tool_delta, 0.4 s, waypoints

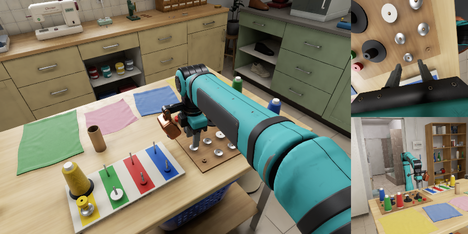R 30 514 517, -1 100 0, 36 0 -93, 43. Camera 579, -3 63 78, 100 6 0

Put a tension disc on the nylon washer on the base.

R506498537500501500500
